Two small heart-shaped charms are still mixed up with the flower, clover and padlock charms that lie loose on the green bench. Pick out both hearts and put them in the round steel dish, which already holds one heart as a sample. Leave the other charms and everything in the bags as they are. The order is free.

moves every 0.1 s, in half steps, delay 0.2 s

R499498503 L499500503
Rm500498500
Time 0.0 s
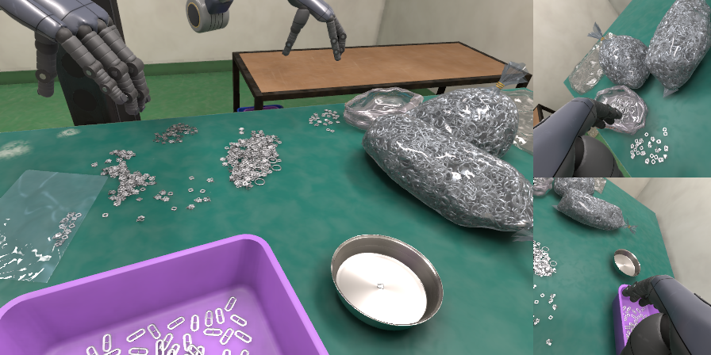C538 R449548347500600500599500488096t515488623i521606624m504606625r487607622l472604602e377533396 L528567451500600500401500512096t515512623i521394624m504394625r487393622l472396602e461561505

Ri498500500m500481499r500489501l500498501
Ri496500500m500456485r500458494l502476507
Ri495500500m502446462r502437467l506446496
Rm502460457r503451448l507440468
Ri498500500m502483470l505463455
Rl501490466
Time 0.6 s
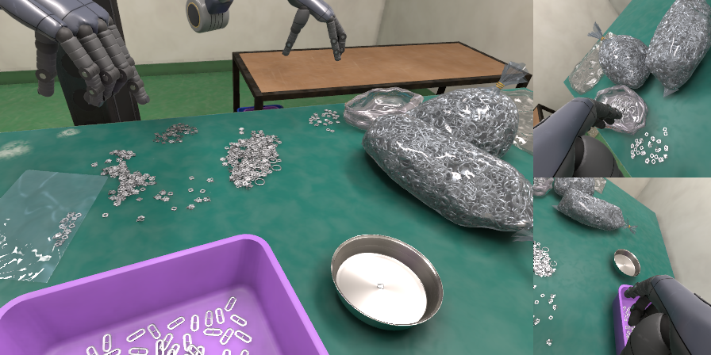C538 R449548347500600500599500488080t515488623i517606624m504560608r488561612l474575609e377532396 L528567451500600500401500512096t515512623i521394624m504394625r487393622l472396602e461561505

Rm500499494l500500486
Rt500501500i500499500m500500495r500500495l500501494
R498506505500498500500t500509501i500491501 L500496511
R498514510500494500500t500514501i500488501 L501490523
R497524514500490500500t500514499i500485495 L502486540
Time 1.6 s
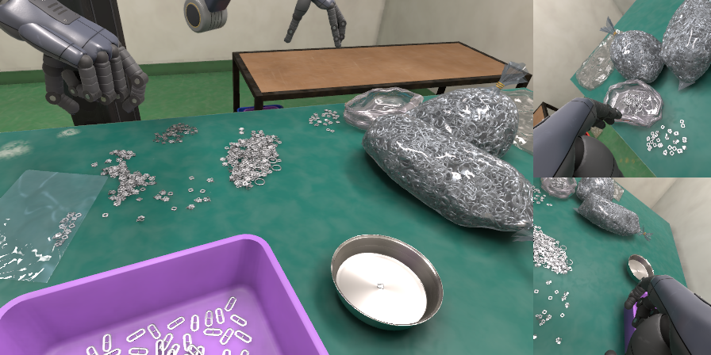C538 R449557351500600500600500503033t516513614i516579610m506543574r490540566l479539560e379536401 L529563464500600500401500512096t515512623i521394624m504394625r487393622l472396602e460562508

R497554528500476500500t501510498i501490500 L504488540
R497552528498476501500t501509500i501495500 L502490530
R495552528500474500500t500503501i500499500 L500492520
R494552527500474500500t500500499i501495498m500500499r500501498l500500499 L500494515
R496552526500474500500t500498500i500498500m500500501r500501500 L500496511
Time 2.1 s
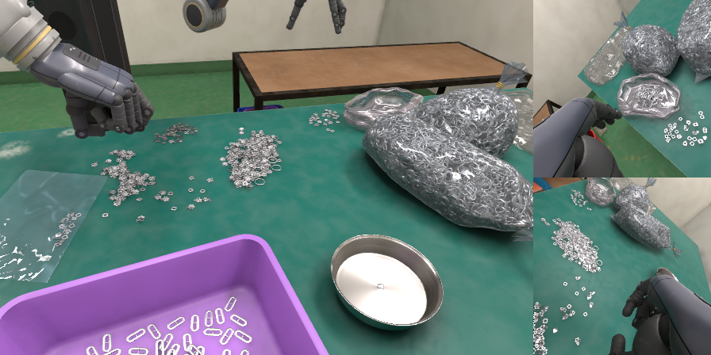C538 R448570358500600500597500524013t517526606i517566608m506543574r490540566l479539560e381540407 L530559475500600500401500512096t515512623i521394624m504394625r487393622l472396602e459562510

R497552528500474500500t500502499m500500501
R495552528500476500500t500502500i500498500r500500501
R494552527500476500500t501509497i502491496m500500498r500500498l501500498
R495552524500474500500t500502500i500501500m500501500r500499500l501500501
R497554523500474500500t500500501i499503501l500500501
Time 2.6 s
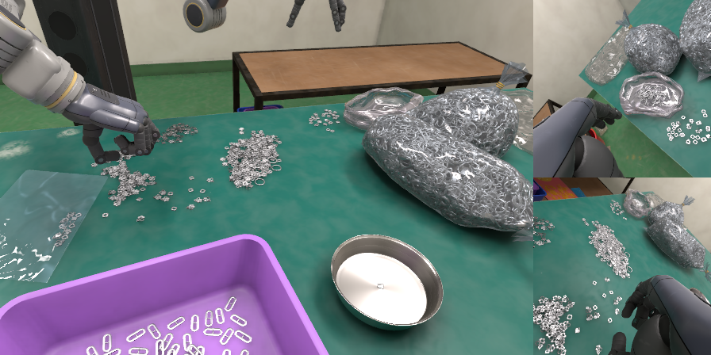C538 R447586365500600500587500549009t517529606i518563607m506543574r490541566l478539559e382541410 L531558477500600500401500512096t515512623i521394624m504394625r487393622l472396602e459562510

R497550519500476500500r500500501
R497542512500476500500
R497534508499476498500
R498526505499480498500
R499520503500486500500
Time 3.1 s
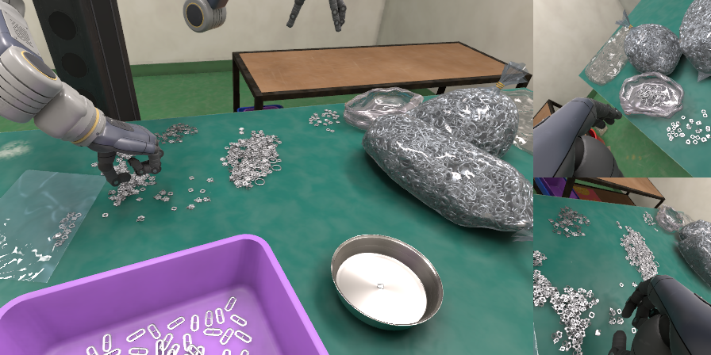C538 R446599370500600500575500566008t517530607i518564607m506544574r490540566l478539560e383541408 L531558477500600500401500512096t515512623i521394624m504394625r487393622l472396602e459562510

R499516503
R501510502500498500500
R498508501
R498504501
hold
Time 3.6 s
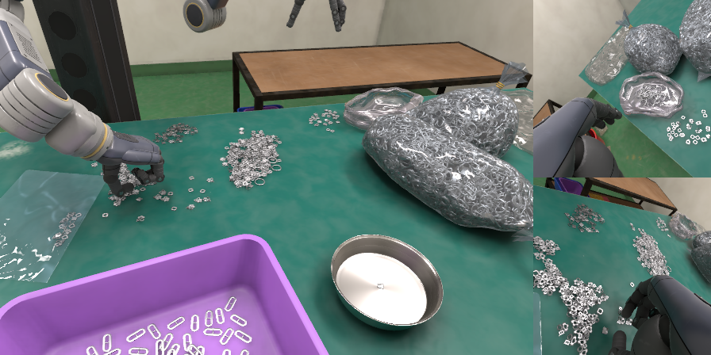C538 R446605370500600500567500574009t517530607i518564607m506544574r490540566l478539560e384542405 L531558477500600500401500512096t515512623i521394624m504394625r487393622l472396602e459562510

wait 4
R499498503 L497498503
hold
hold
R498500501
R494510502498498501500
R493520505
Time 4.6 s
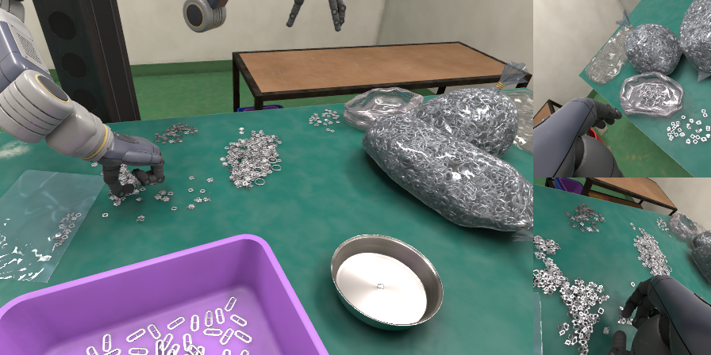C538 R446605370500600500567500574009t517530607i518564607m506544574r490540566l478539560e384542405 L530558477500600500401500512096t515512623i521394624m504394625r487393622l472396602e459562510

R493524505
R494526502
R496522502
R497516503
R499512503
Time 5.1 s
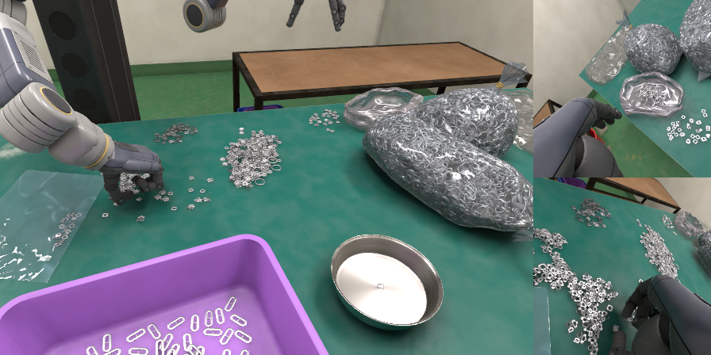C538 R445609371500600500566500575009t517530607i518564607m506544574r490540566l478539560e384543406 L530558477500600500401500512096t515512623i521394624m504394625r487393622l472396602e459562510

R498508501
hold
hold
Rt500505500i500496501
hold
Ri500496501
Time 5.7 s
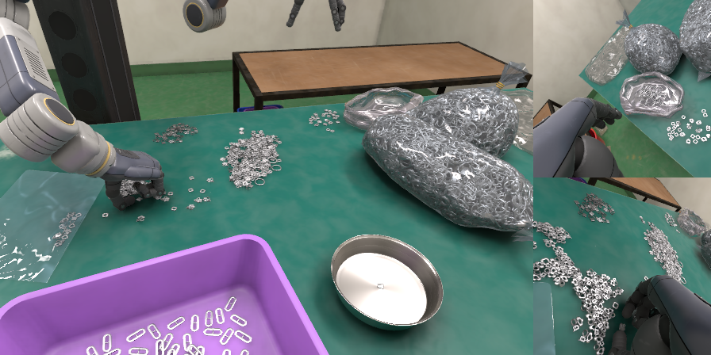C538 R445613371500600500566500575009t517530606i518564607m506544574r490540566l478539560e385543406 L530558477500600500401500512096t515512623i521394624m504394625r487393622l472396602e459562510

R497504499t500502500i500495500
Ri501495500
Rt500501500
Rt500502500i500495500
Rt500502500i500495500
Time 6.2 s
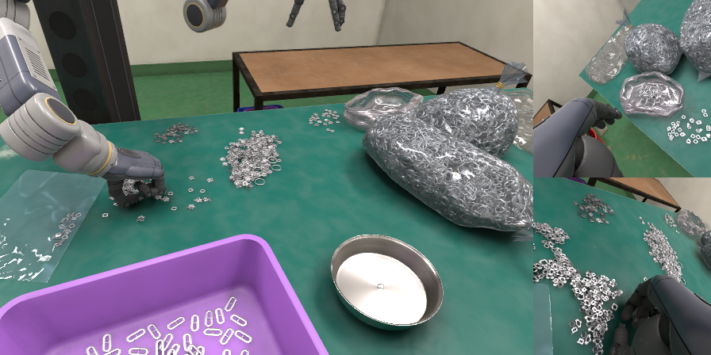C538 R445613372500600500566500575001t517536606i518560608m506544574r490540566l478539560e385543406 L531558478500600500401500512096t515512623i521394624m504394625r487393622l472396602e459562510

Rt500502500
Rt500499500i500497500
Rt500500499i500498499m500500499r500500499
Rt501502498i501496498m500500497r500500497l501500497
R495500498t501503498i501496498
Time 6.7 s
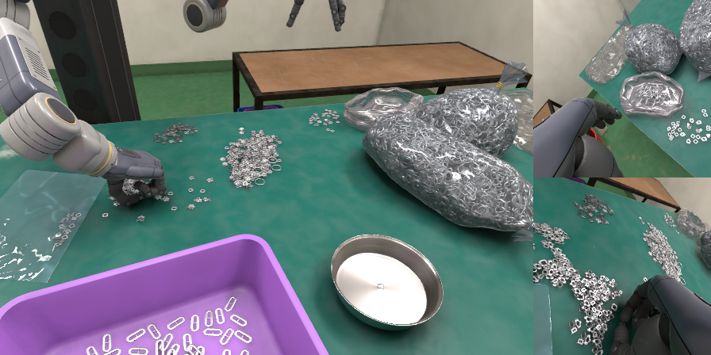C538 R445613372500600500566500575000t517537607i518557608m506544574r490540566l478539560e385543406 L531558478500600500401500512096t515512623i521394624m504394625r487393622l472396602e459562510

R495492498m500500497r500500497
R497484499m500500497r500500497l501500497
R501480502m500500497
R499480503m500500497r500500497l500500498
R499478503m500500497l500501498
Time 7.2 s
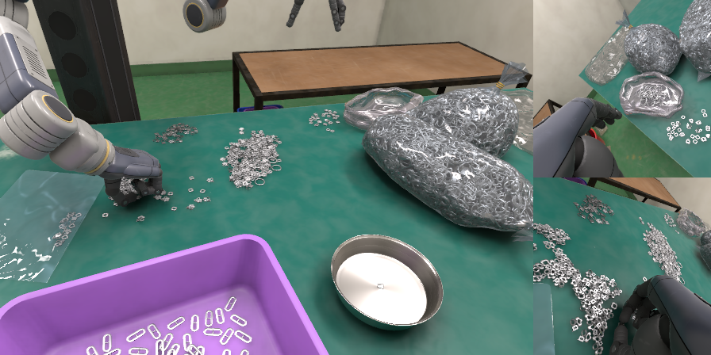C538 R445611371500600500566500575000t518536606i519556607m506544570r490540562l479539556e385543406 L530558477500600500401500512096t515512623i521394624m504394625r487393622l472396602e459562510

R498484501
R500492500m500500498r499501499
hold
Rr500501499l500501499
hold
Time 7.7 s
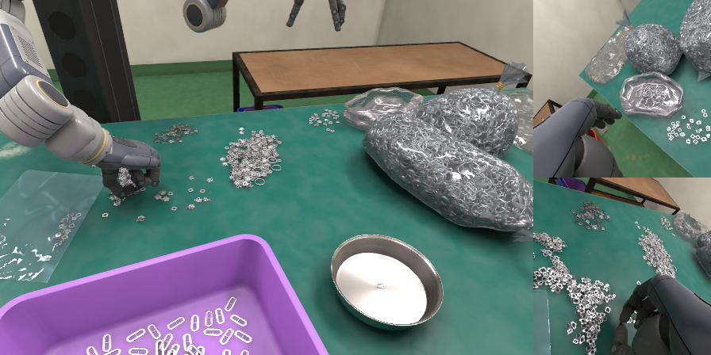C538 R445607371500600499566501575000t518536606i519556607m506544566r490540559l479540553e384542406 L530558477500600500401500512096t515512623i521394624m504394625r487393622l472396602e459562510

R511492504500504500500
R530478509500510500500r499501499
R555466511500518500500
R578456514500530500500
R593458514500536500500
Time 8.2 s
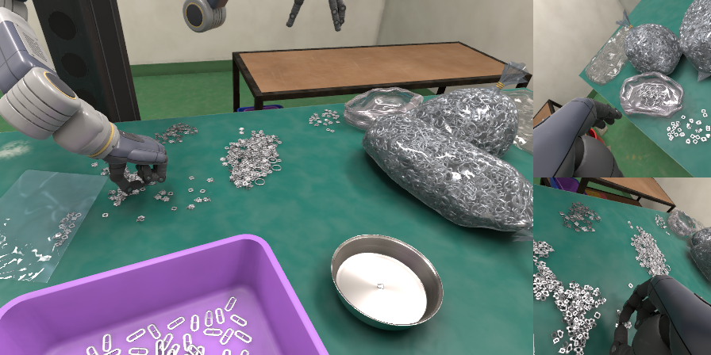C538 R449604372500600500570501571000t518536606i519556607m506544565r490542558l479541552e384543407 L530558477500600500401500512096t515512623i521394624m504394625r487393622l472396602e459562510

R602472510500536500500
R609484505500536500500
R610492503499538498500
R610496496499538498500
R607498486499538498500
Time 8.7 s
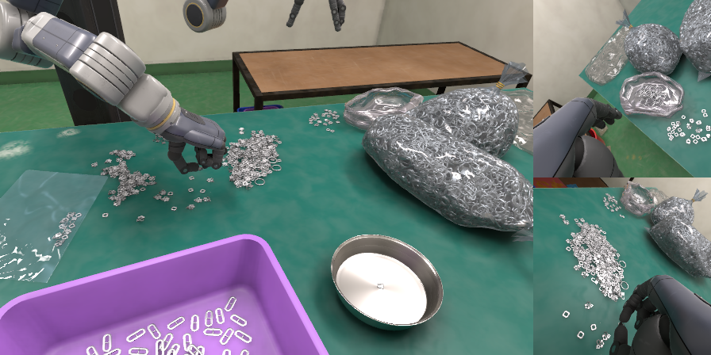C538 R477597374499600500589501545000t518536606i519556607m506544565r490542557l478541552e395551407 L530558477500600500401500512096t515512623i521394624m504394625r487393622l472396602e459562510

R598498480499534498500
R580498474499528498500
R567498473500526500500
R564500472500526500500e650508570
R572500465498528501500e659488560
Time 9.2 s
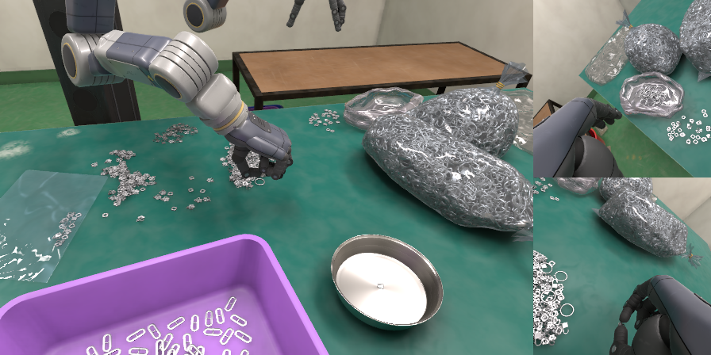C538 R501596370500600500598500517000t518536606i519556607m506544565r490542557l478541552e421562412 L531558477500600500401500512096t515512623i521394624m504394625r487393622l472396602e459562510

R578496449498530501500e648474530
R582496437498524501500e634464499
R579496427497518499500e620458474
R574496420
R570498415
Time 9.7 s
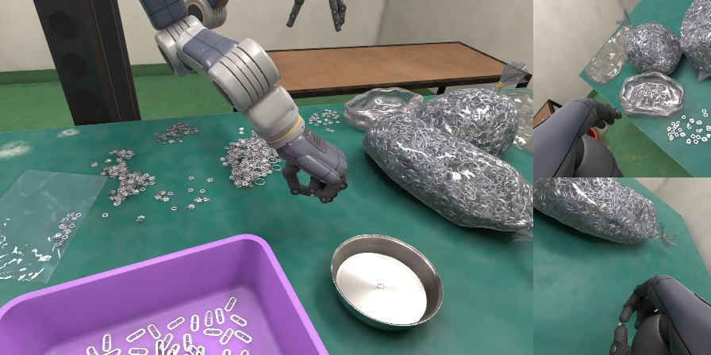C538 R524597356499600501600501491000t518536606i519556607m506544565r490542557l478541552e462558423 L531558478500600500401500512096t515512623i521394624m504394625r487393622l472396602e459562510

R566502411
R559512416
R541536439
R522556466
R508554488
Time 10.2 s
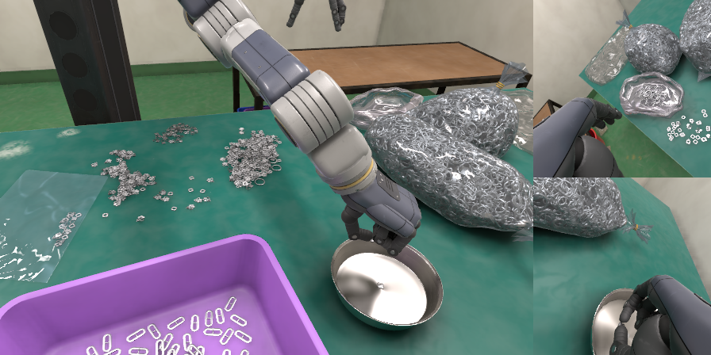C538 R542598333500600501599500488000t518536606i519556607m506544565r490542557l478541552e484545404 L531558477500600500401500512096t515512623i521394624m504394625r487393622l472396602e458562510

R500542500
R497528503
R497516503 L499500503
R497508503
R497504503
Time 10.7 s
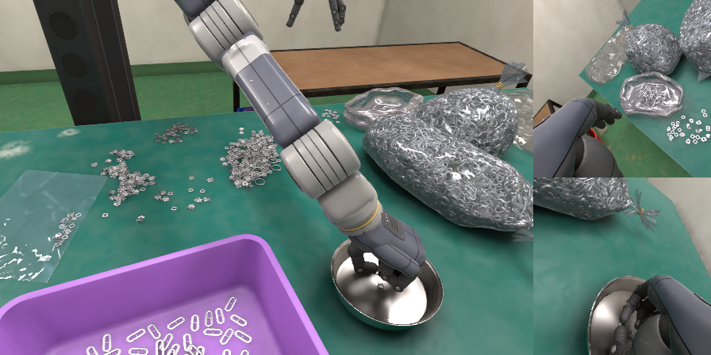C538 R544610330500600500599500488000t518536606i519556607m506544565r490542557l478541552e484543396 L530558477500600500401500512096t515512623i521394624m504394625r487393622l472396602e458562510

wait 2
Rt500503499i500498500
Rt500501500i500499500
Rt500499500i500501500
Rt500497500i500503500
hold
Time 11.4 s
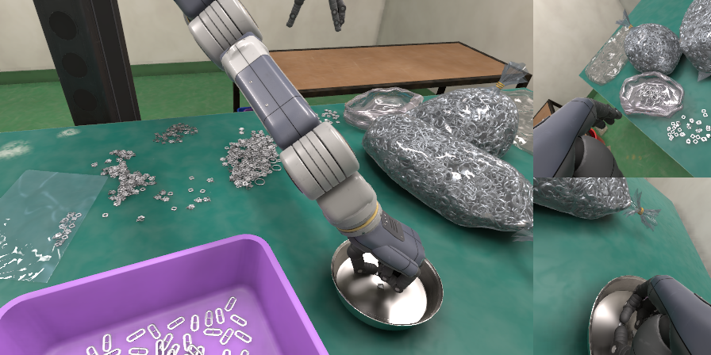C538 R544610330500600500599500488000t518536606i519556607m506544565r490542557l478541552e484543396 L531558477500600500401500512096t515512623i521394624m504394625r487393622l472396602e458562511

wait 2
Ri499502501
Rt500498501i499502501
Ri499503501
hold
R497496503t501496501i500504501
R497476503i500504501
R496450511t500498500m500500501r500500501l500500501e511496521
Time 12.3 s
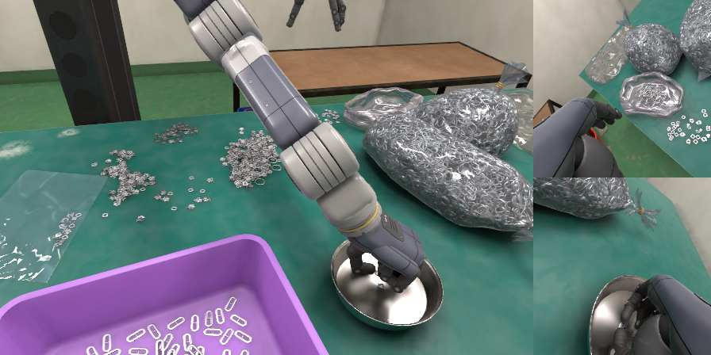C538 R544610330500600500599500488003t518533606i518559607m506544565r490542557l478541552e484543396 L531558477500600500401500512096t515512623i521394624m504394625r487393622l472396602e459562510

R490432533t500501500m500499505r500498503
R483434562t499501500m500500506r500499506l501497503
R474460587m500500506l501497504
R470486602501498502500m500500504r500500504
R470498607503492501500m500500503e441538576
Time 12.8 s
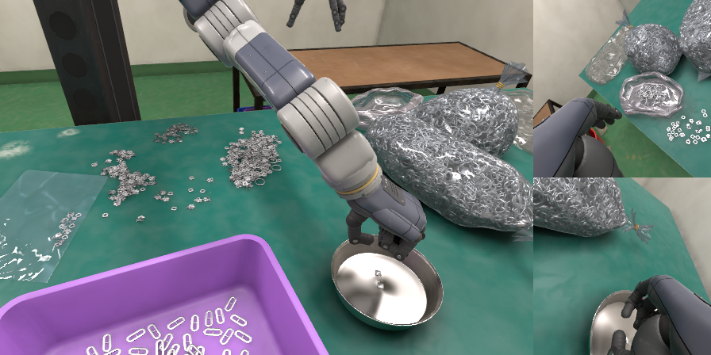C538 R543599334500600500599500488008t518531607i518563608m506543568r490540560l478541553e484545406 L531558477500600500401500512096t515512623i521394624m504394625r487393622l472396602e459562510

R472500608502486499500i499500500r500500502l500500502e434534563
R475502609500482500500e426534550
R478502610501478502500e422530536
R482502610503476501500r500500501l501501501e423526523
R486502608502476499500e420522511
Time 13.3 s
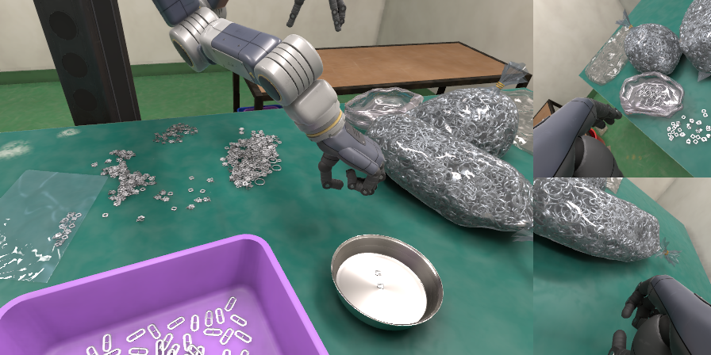C538 R536596365500600499600500497007t517531607i518563608m506544574r490540565l478538558e467556425 L531558477500600500401500512096t515512623i521394624m504394625r487393622l472396602e459562510

R488502610502476499500l500501501
R491500611503476501500
R493500610501476502500
R497502610500478500500
R502502610502478499500
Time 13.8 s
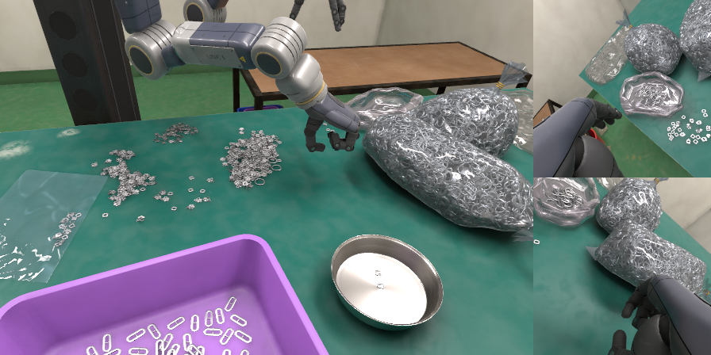C538 R533596391500600500598500517007t517531607i518563608m506544574r490540566l479539559e445562426 L531558477500600500401500512096t515512623i521394624m504394625r487393622l472396602e459562510

R502502610502476499500
R504502610500476500500
R503508608500478500500e506498519
R501520602502478499500e504498520
R498528592502480499500e503498512
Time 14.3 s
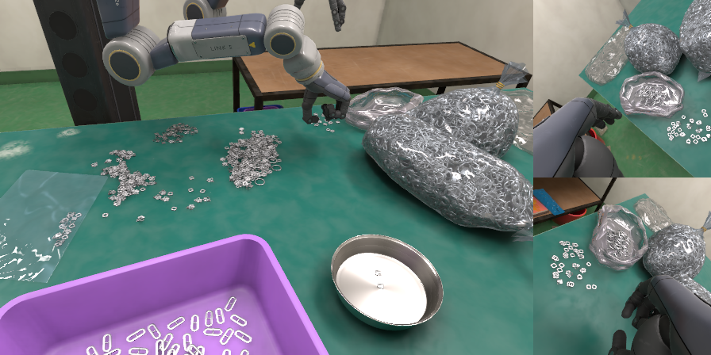C538 R533597424500600500591500541007t517531607i518563608m506544574r490540566l478539560e437563422 L531558477500600500401500512096t515512623i521394624m504394625r487393622l472396602e459562510

R495530570500486500500
R495526548500492500500
R495518528502496499500
R496510517
R497504508
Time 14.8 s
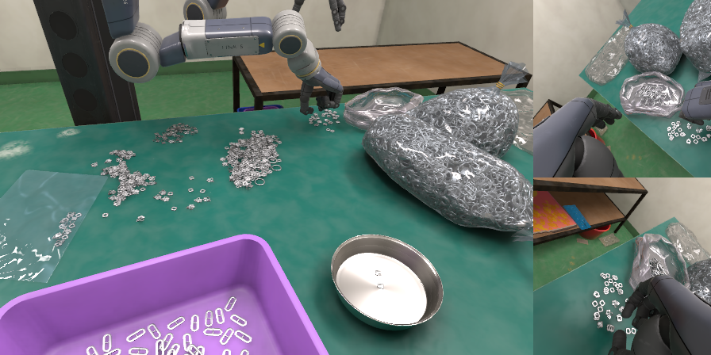C538 R534604446500600500584500554007t517531607i518563608m506544574r490540566l478539560e437562425 L531558478500600500401500512096t515512623i521394624m504394625r487393622l472396602e459562510

hold
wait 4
R499500498
hold
hold
R498500501t500501500i500499500
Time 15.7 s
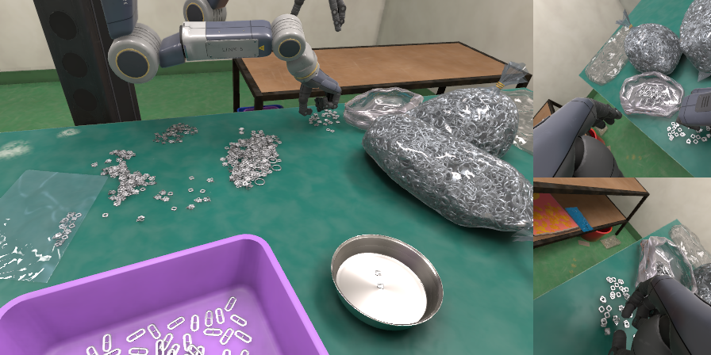C538 R533605448500600501584500555007t517531607i518563608m506544574r490540566l478539560e437563424 L531558478500600500401500512096t515512623i521394624m504394625r487393622l472396602e459562510

R494508502498504501500t500501499
R491516504498508501500t500504498i500496498m500500498r500500497l501500498
R491520504t500501500i500499500m500500501r500500499l501500500
R492522501499504498500t500502499i500497499m500500499r500500499l500500499
R496518500499502498500t500500501i500500501m500500501r500500501l500500501
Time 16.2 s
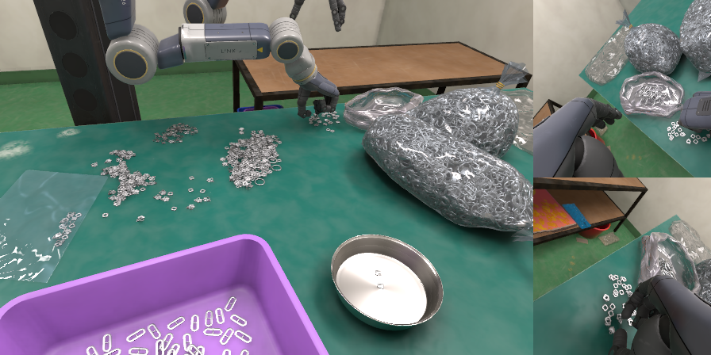C538 R532608449499600500586501552004t518533605i518561607m506543573r490540565l479539559e436563423 L531558478500600500401500512096t515512623i521394624m504394625r487393622l472396602e459562510

R497516499t500501500i500498500
R498514501t500498501i500501501r500500501
R498510501t500499500
hold
hold
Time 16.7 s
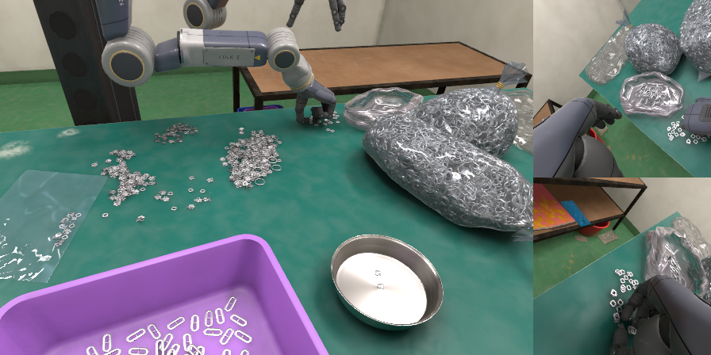C538 R532612449500600500586500551003t517534606i518560607m506543574r490540566l479539559e435563421 L531558478500600500401500512096t515512623i521394624m504394625r487393622l472396602e459562510

hold
Ri499502503
Ri499503503
hold
Ri499504504
hold
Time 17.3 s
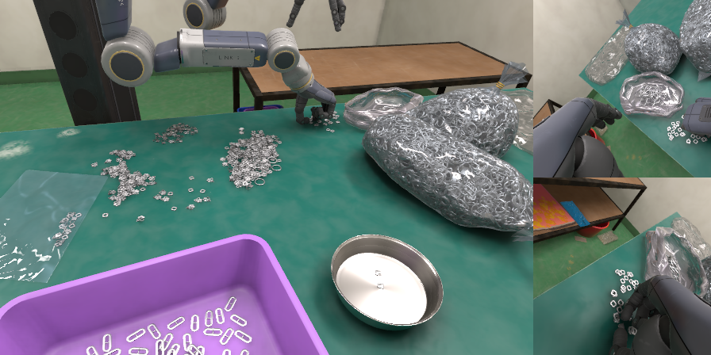C538 R532612449501600500586499551003t517533606i518559606m506543574r490540566l479539559e435563421 L531558478500600500401500512096t515512623i521394624m504394625r487393622l472396602e459562510

hold
R497498499i498505504
R497488497
R490478491
R479470483i500498499
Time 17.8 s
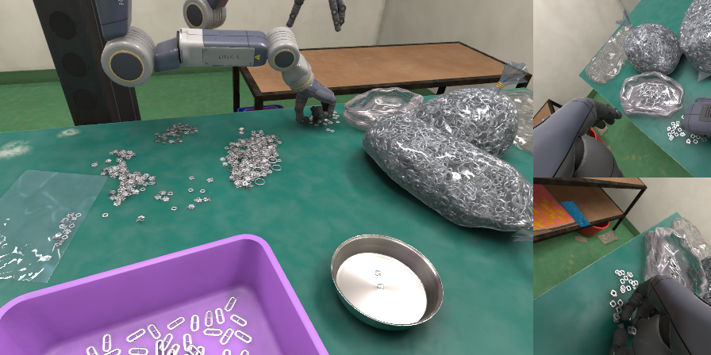C538 R532612449500600500586500551005t517533606i518562609m506543574r490540566l479539559e435563421 L531558478500600500401500512096t515512623i521394624m504394625r487393622l472396602e459562510

R473470479i501497498
R473476477i501497498
R483486486
Ri500499499
R498500501
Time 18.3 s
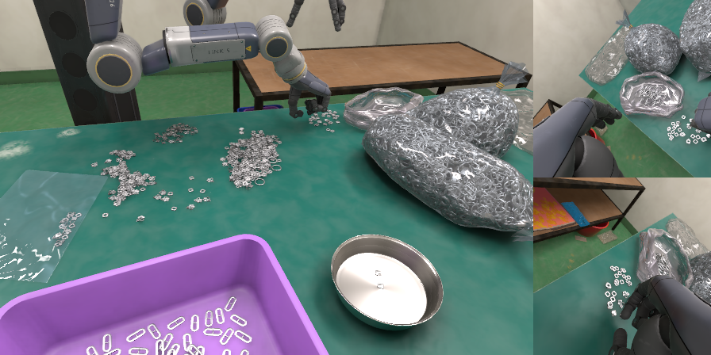C538 R527605444500600499586500551005t518533606i518561609m506543574r490540566l479539559e431563413 L530558477500600500401500512096t515512623i521394624m504394625r487393622l472396602e459562510

hold
Ri501498500
hold
hold
Ri501498500
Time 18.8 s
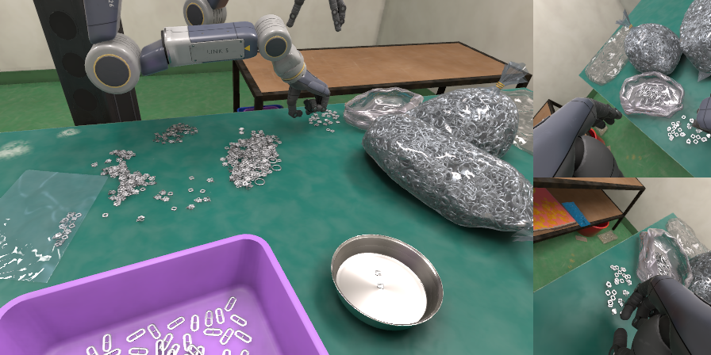C538 R526605444500600499586500551004t517533606i519560608m506543574r490540566l479539559e430563412 L531558478500600500401500512096t515512623i521394624m504394625r487393622l472396602e459562510

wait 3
Ri500499501
hold
hold
Ri500501501
hold
hold
Ri501502504
hold
Ri501503503
Ri500503503
Ri500503503
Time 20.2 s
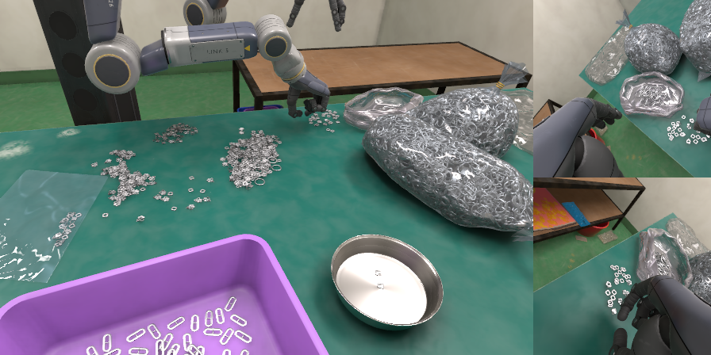C538 R526605444500600499586500551003t517533606i521559613m506543574r490540566l479539559e430563412 L531558478500600500401500512096t515512623i521394624m504394625r487393622l472396602e459562510

Ri500503503
Ri500493501
Ri500502503
Ri500506503
Ri500509504
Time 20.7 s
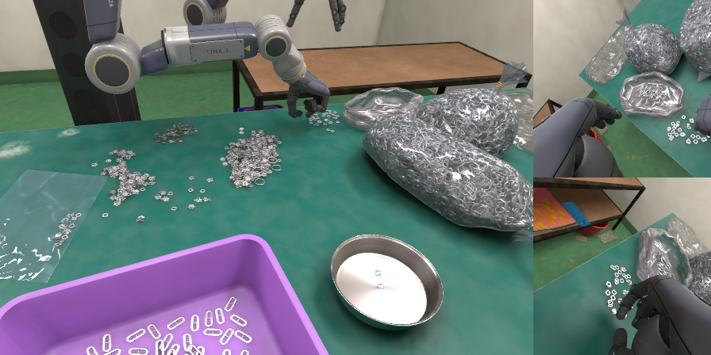C538 R526605444500600499586500551004t517533606i521560617m506543574r490540566l479539559e430563412 L531558478500600500401500512096t515512623i521394624m504394625r487393622l472396602e459562510

Ri500506503
Ri500505502
Ri500505502
Ri500505502
Ri500504502
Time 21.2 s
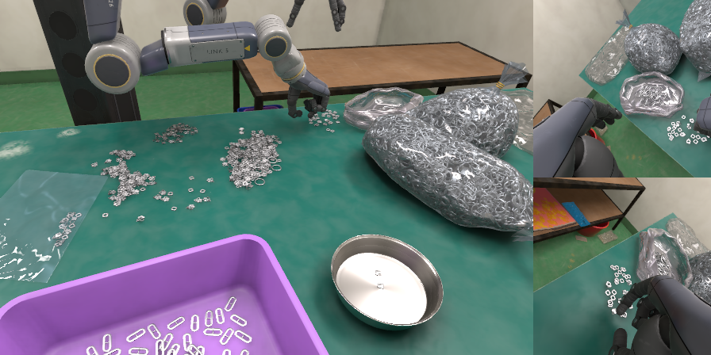C538 R526605444500600499586500551009t518533606i521571623m506543574r490540566l479539559e430563412 L531558478500600500401500512096t515512623i521394624m504394625r487393622l472396602e459562510

Ri500504502
hold
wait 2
R499508498509500490500
R499516498515502478500
R497518497518502475500
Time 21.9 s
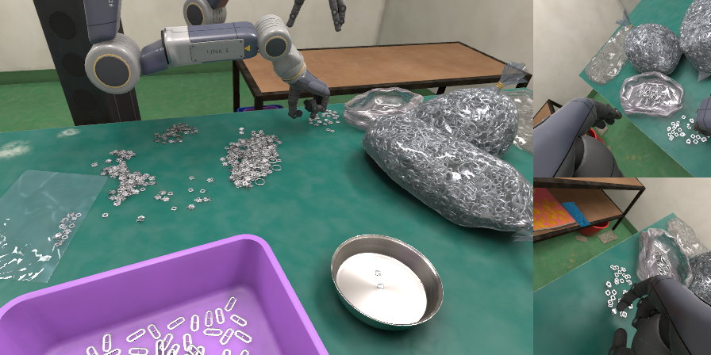C538 R527605444501600500586499551013t517533606i521578626m506543574r490540566l479539559e430563412 L531558478500600500401500512096t515512623i521394624m504394625r487393622l472396602e459562510

R493516499516500476500e478482424
R495512498509500485500
R498506501
R499502503
R498502501
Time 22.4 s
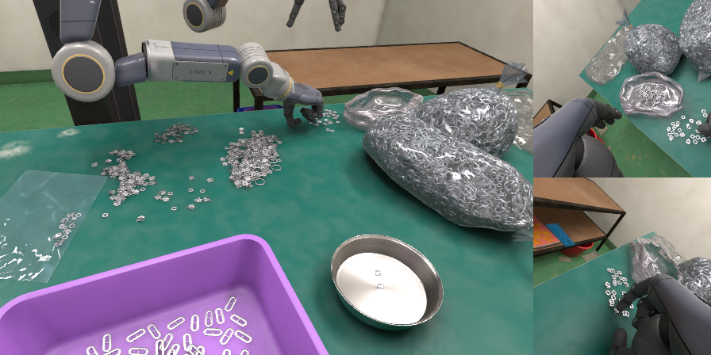C538 R527609444519597512584478549013t517533606i521578626m506543574r490540566l479539559e425560395 L531558477500600500401500512096t515512623i521394624m504394625r487393622l472396602e459562510

R495502498
R491500495
R486500493i500499499
R483500492i500498499
R483500490
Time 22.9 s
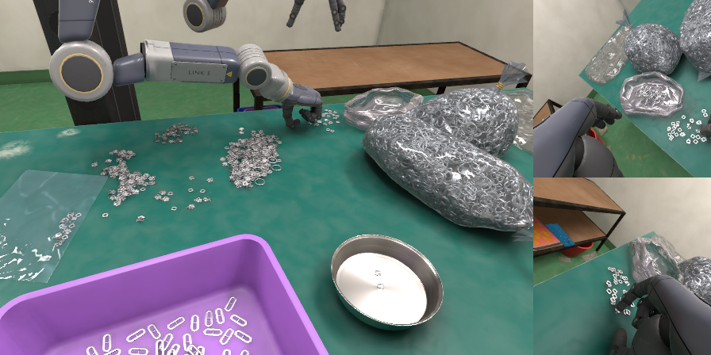C538 R526610443519598512584478549013t517533606i521578626m506543574r490540566l479539559e424560394 L531558478500600500401500512096t515512623i521394624m504394625r487393622l472396602e459562510

R481500491
R482500493i501499500
R484498494i501500501
R489496496
R496492500i500501501
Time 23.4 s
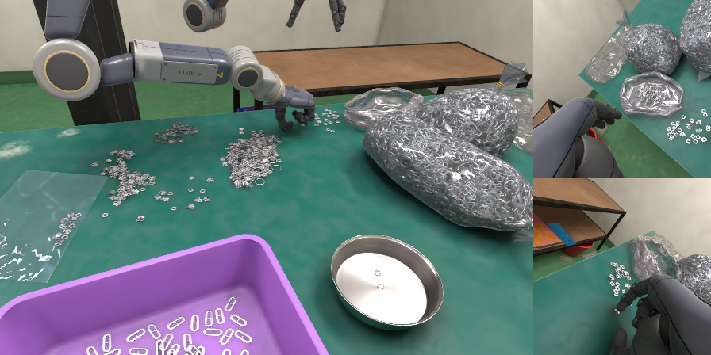C538 R521610441519597512584478549012t518533606i521577625m506543574r490540566l479539559e421557388 L531558477500600500401500512096t515512623i521394624m504394625r487393622l472396602e459562510

R501486502493500509500i499501500
R505478502487500521500i499500500
R507476506485500526500
R505480507486500523500
R502488504491500515500
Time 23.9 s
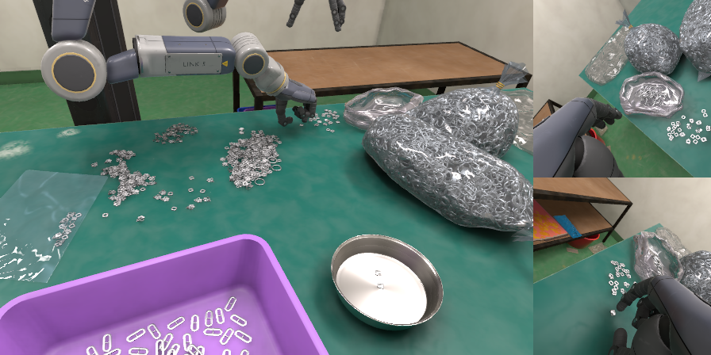C538 R521607440509599506586489550012t517533606i521578626m506543574r490540566l479539559e422559392 L531558477500600500401500512096t515512623i521394624m504394625r487393622l472396602e459562510

hold
R497498499
hold
R500500500500498500500t500497500i495507495
R504500505500492500500i495500482
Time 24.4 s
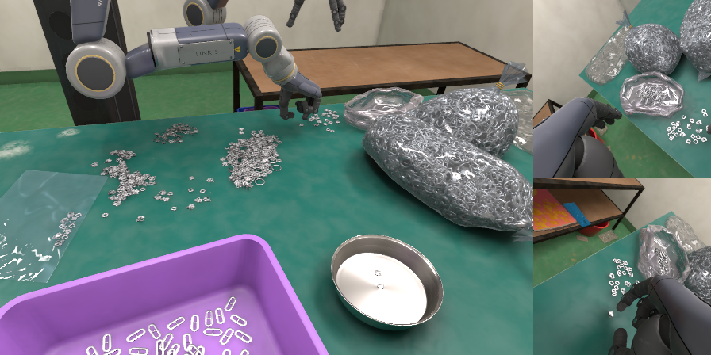C538 R521604441500600501587500550012t517533606i521578626m506543574r490540566l479539559e427562402 L531558477500600500401500512096t515512623i521394624m504394625r487393622l472396602e459562510

R508500508500486500500
R511500510499478498500i500495489
R511502510497472499500i501492497
R511502510498470501500i501488499
R508500509500470500500t500498500i500499499
